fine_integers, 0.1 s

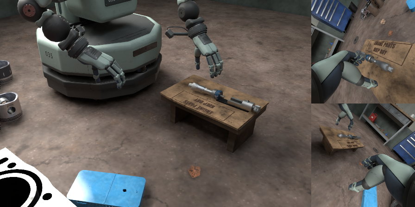R 381 -299 228, 4 24 -97, 94 32 12, 68, tips 13 -1 105, 18 79 106, 3 80 105, -10 81 102. L 530 -9 200, 9 7 -99, -94 34 -6, 68, tips 13 1 105, 18 -79 106, 3 -80 105, -10 -80 102. Camera 970 -806 624, -54 66 -53, 77 64 0
38088,-29908,22836,-17475,-24636,-3382,6830,1275,-129,10460,1764,7936,10554,335,7987,10525,-1048,8058,10221,53001,-943,20034,-17374,24829,78,6819,1283,123,10463,1764,-7935,10554,343,-7977,10523,-1049,-8024,10212

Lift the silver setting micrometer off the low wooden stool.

40935,-27247,25843,-13719,-25805,-6282,4937,1275,971,10460,1765,6836,10554,335,6887,10525,-1048,6958,10221,55651,-1464,20977,-13226,26316,88,5907,1283,-277,10463,1764,-7735,10554,343,-7877,10523,-1049,-7424,10212
